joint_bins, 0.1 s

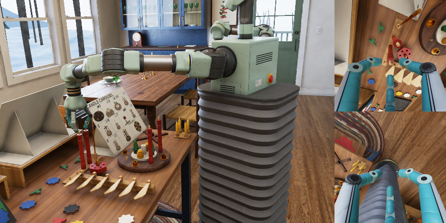R joints 114 69 -99 120 -117 120 -15, 389 -351 356, 0 0 -100, -90 -43 0, 44, tips 0 -30 146, 26 15 147, -26 15 147. L joints 101 57 -121 63 -100 88 -130, 536 530 215, 1 0 -100, -28 -96 0, 45, tips 0 31 146, 26 -15 146, -27 -15 146. Torso joints 486. Base. Camera -618 1187 672, 65 -70 -30, -74 -67 -3

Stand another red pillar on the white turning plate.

128 128 128 128 128 128 128 79 128 128 128 128 128 128 128 128 128 123 127 129 127 129 124 129 68 128 127 128 127 129 128 129 129 128 128 128 128 128
